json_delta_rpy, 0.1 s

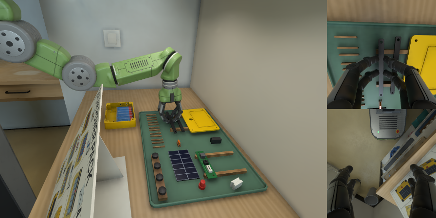R 378 -91 962, 0 0 -100, 0 100 0, 126, tips 18 -74 147, 18 74 147, -18 74 147, -18 -74 147. L 352 626 827, 5 6 -100, 65 75 7, 7, tips 19 10 147, 18 -13 147, -18 -12 146, -18 11 146. Base. Camera 726 86 1237, -53 69 -49, 78 63 5

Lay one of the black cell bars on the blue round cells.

{"left": {"position": {"x": 0.0, "y": 0.0, "z": 2.9}, "grip": 0.00}}
